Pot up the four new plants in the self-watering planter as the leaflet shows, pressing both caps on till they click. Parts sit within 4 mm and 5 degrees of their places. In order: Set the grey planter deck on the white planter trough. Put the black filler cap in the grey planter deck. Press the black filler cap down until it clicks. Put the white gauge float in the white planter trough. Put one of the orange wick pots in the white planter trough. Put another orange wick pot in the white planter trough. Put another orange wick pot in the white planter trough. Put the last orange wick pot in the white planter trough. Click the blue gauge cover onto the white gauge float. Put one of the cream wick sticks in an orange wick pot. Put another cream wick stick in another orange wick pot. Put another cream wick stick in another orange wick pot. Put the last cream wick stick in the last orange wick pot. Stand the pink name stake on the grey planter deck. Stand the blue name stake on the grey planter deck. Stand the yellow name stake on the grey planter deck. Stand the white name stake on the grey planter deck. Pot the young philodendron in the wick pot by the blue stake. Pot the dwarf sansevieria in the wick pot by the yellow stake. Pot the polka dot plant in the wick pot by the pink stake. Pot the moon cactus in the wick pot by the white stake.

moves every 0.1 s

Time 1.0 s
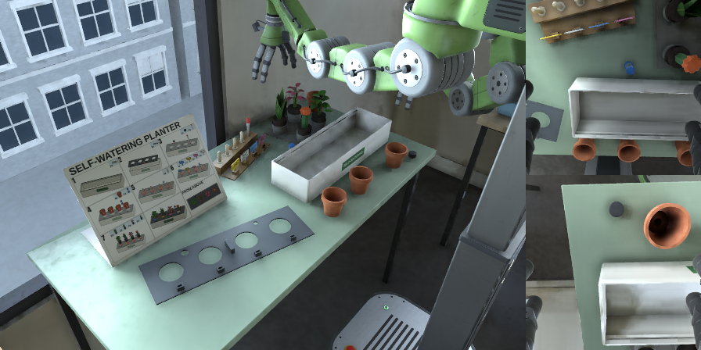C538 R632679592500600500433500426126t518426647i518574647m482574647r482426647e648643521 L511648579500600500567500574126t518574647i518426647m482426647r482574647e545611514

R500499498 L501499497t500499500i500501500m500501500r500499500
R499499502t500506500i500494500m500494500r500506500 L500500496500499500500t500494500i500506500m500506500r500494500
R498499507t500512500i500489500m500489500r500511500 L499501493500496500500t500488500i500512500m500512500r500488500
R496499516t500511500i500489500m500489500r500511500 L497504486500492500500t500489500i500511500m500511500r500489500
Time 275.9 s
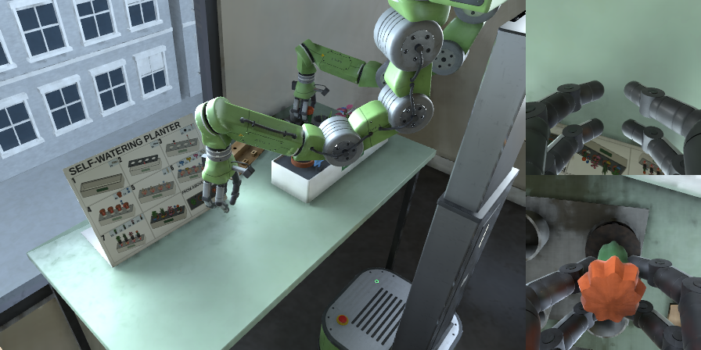C538 R540710612500600500455500411019t518482646i518517646m482505643r482494643e606648573 L477686461500600500456500410016t519516647i518484646m482484647r482516646e550646472

R502493500
R502485500
R501476500e498489501 Le499501500
R502469501
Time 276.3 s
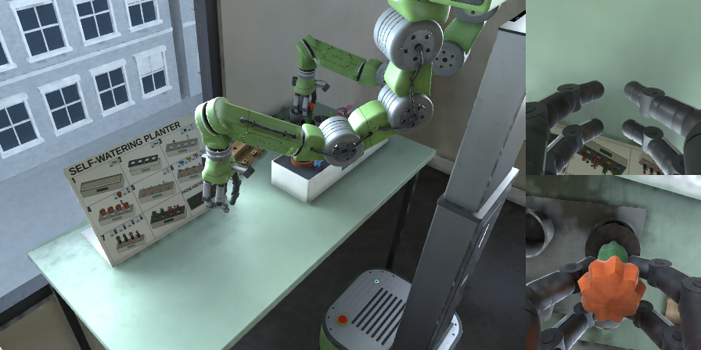C538 R540704612500600500455500411019t518482646i518517646m482505643r482494643e607646572 L477686461500600500456500410016t519516647i518484646m482484647r482516646e550646472

R508467506500498500500
R516472512499494500500
R525476520499490499500
R533481527500487499500
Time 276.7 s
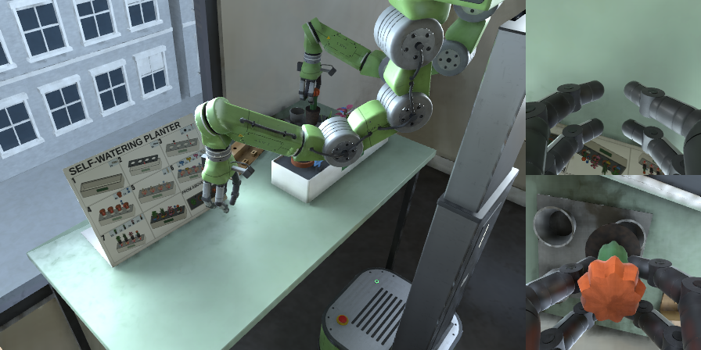C538 R546692617499600500462500407019t518482646i518517646m482505643r482494643e609643574 L476686461500600500456500410016t519516647i518484646m482484647r482516646e550646472

R538484529500485499500
R541486528500484499500
R542486519500483499500
R542486507500482499500
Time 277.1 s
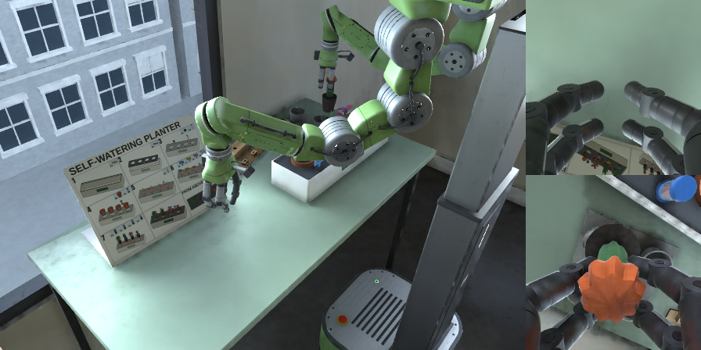C538 R563685628499600500485500401019t518482646i518517646m482505643r482494643e618640576 L477686461500600500456500410016t519516647i518484646m482484647r482516646e550646472

R542486493500482499500
R541486481500482499500
R538487470500482499500
R535490465499484499500
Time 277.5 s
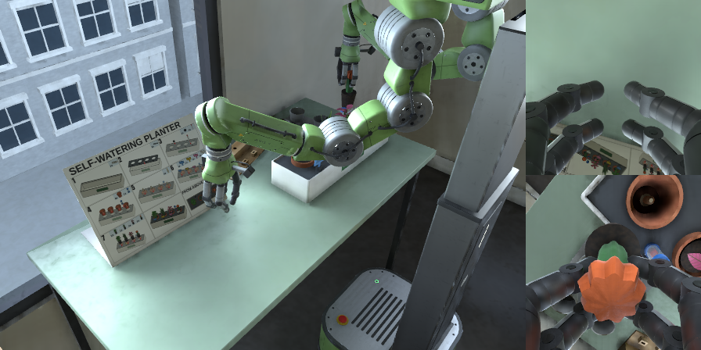C538 R580679621499600501512501401019t518482646i518517646m482505643r482494643e630639566 L477686461500600500456500410016t519516647i518484646m482484647r482516646e550646472

R531496466499486499500
R526502472499488499500
R517508483499492499500
R508511493499496499500e507501492 Le500501500
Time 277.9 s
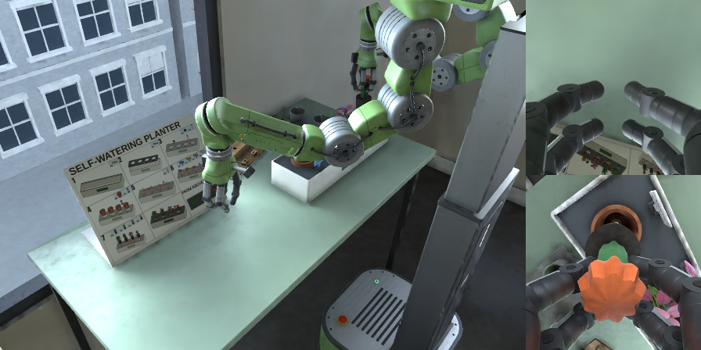C538 R590679609499600501529501404019t518482646i518517646m482505643r482494643e641639555 L477686461500600500456500410016t519516647i518484646m482484647r482516646e549646472

R503508498e502500497
Re501500499
hold
hold
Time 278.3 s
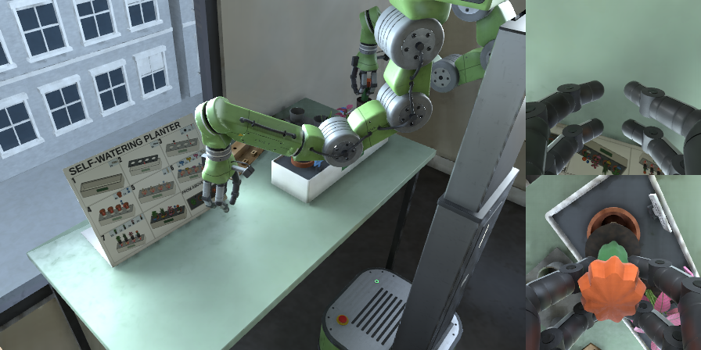C538 R590681609500600500530500405019t518482646i518517646m482505643r482494643e641639554 L477686461500600500456500410016t519516647i518484646m482484647r482516646e549647472

hold
hold
R500505499
R500511499
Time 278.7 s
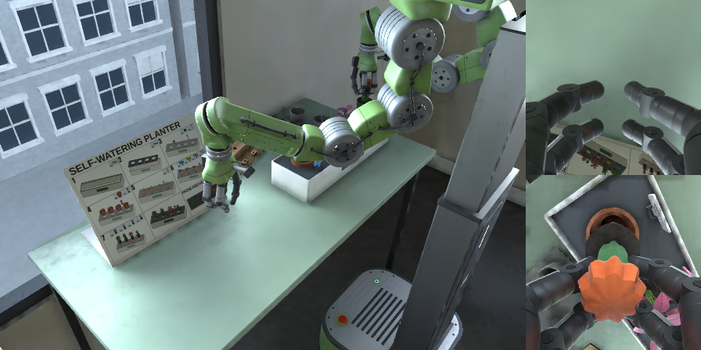C538 R590682608500600500530500405019t518482646i518517646m482505643r482494643e641640554 L477686461500600500456500410016t519516647i518484646m482484647r482516646e549647472

R501518500
R501524500
R501527500
R501526500
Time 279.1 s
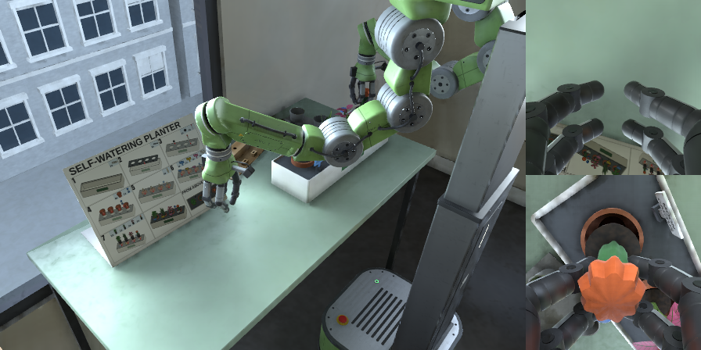C538 R590692608500600500530500405019t518482646i518517646m482505643r482494643e642645553 L477686461500600500456500410016t519516647i518484646m482484647r482516646e549647472

R502522500
R501516500
R501511499
R501507500t500514495i500480492m500487494r500513494
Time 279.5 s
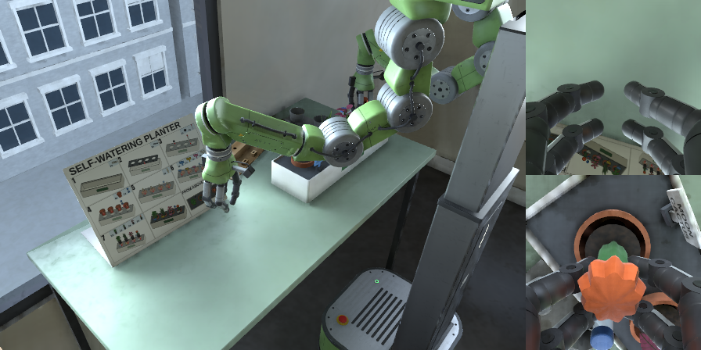C538 R590700608500600500530500405019t518482646i518517646m482505643r482494643e642648553 L477686461500600500456500410016t519516647i518484646m482484647r482516646e549647472

R501504500t500505498i500493498m500496498r500504498
Rt500499500i500501500m500501500r500499500
Rt500499500i500501500m500501500r500499500
Rt500498500i500501500m500501500r500499500
Rt500498500i500501500m500502500r500498500
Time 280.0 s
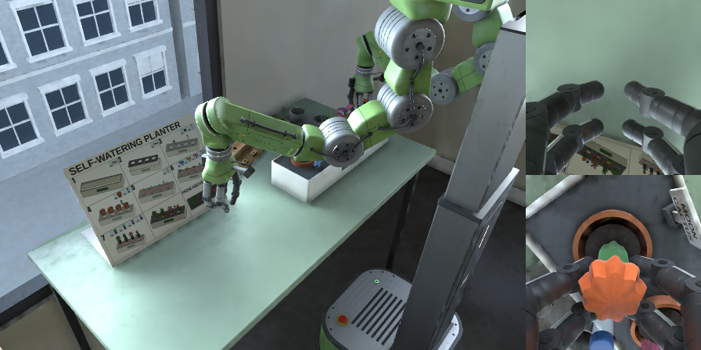C538 R590701608500600500530500405024t518480646i518520647m482507644r482492644e643649553 L477686461500600500456500410016t519516647i518484646m482484647r482516646e549647472

Rt500494500i500505500m500508501r500492501
Rt500489500i500511500m500519502r500482502
Rm500520502r500481502
Rt500495501m500515502r500486502
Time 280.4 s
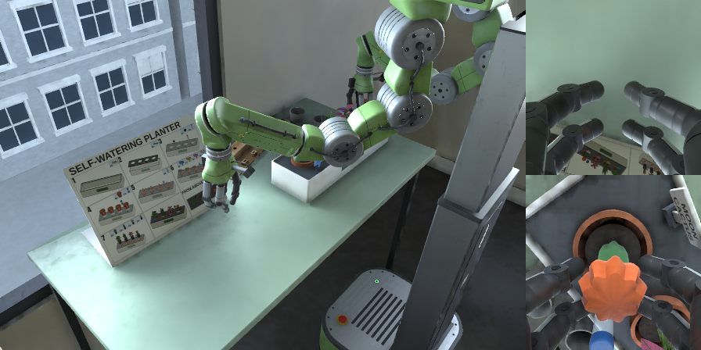C538 R590701608500600500530500405044t518469646i518529647m482525646r482475646e643649553 L477686461500600500456500410016t519516647i518484646m482484647r482516646e549647472

Rt500499500m500508501r500492501
hold
Rm500502500
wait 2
R502494500
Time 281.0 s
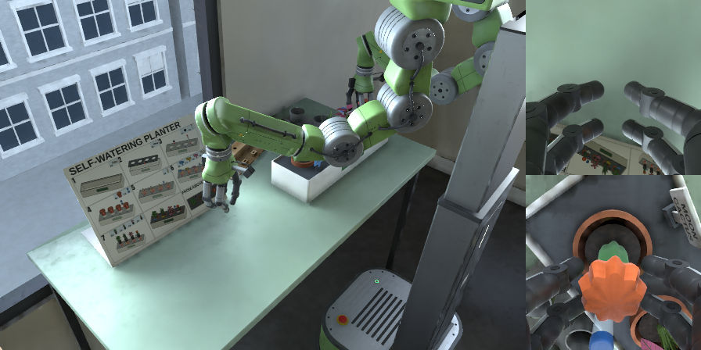C538 R590701608500600500530500405046t518469646i518531647m482531647r482470646e643649553 L477686461500600500456500410016t519516647i518484646m482484647r482516646e549647472

R502487500
R501478500
R501470500
R500466500500500500500
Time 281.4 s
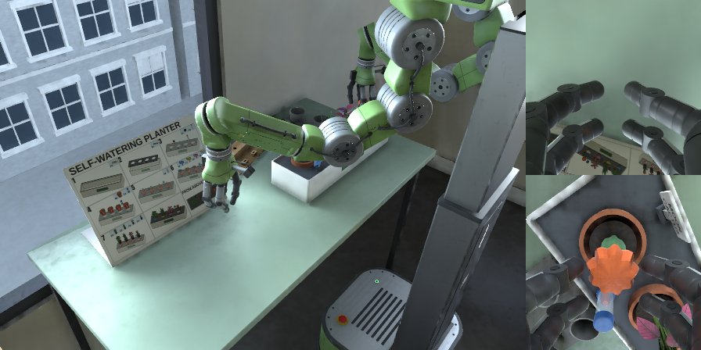C538 R590692609500600500530500405046t518469646i518531647m482531647r482470646e642645553 L477686461500600500456500410016t519516647i518484646m482484647r482516646e549647472

R499467504500501500500
R493477516500503500500
R488487529500505500500
R488497540500507499500
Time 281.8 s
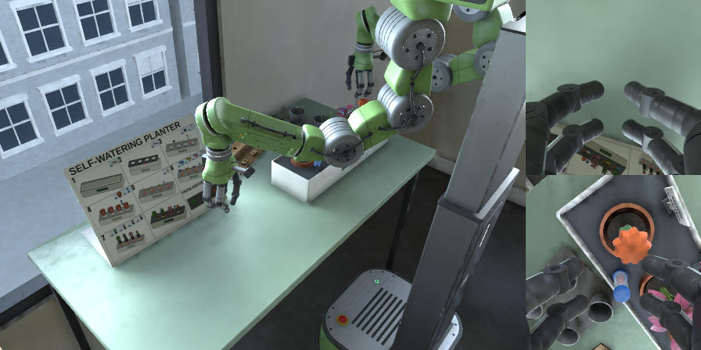C538 R587682615499600500526501403046t518469646i518531647m482531647r482470646e637640560 L477686461500600500456500410016t519516647i518484646m482484647r482516646e549647472

R493504545500509500500
R504507546500510501500
R516506544501510500500
R522505538501508500500
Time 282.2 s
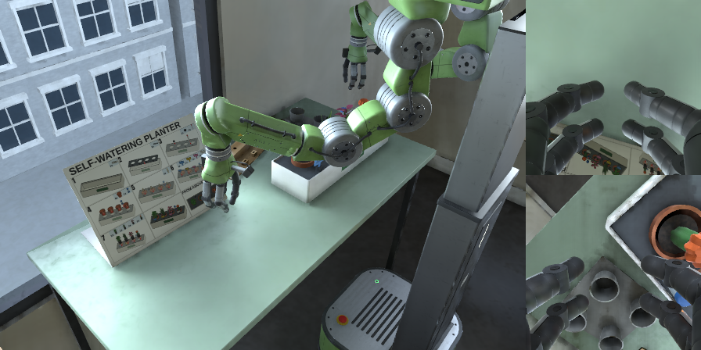C538 R588685635500600499512499401046t518469646i518531647m482531647r482470646e630640573 L476686461500600500456500410016t519516647i518484646m482484647r482516646e549647472

R524505531501507501500
R519504521502505501500
R512502513502503500500
R506501506501502500500
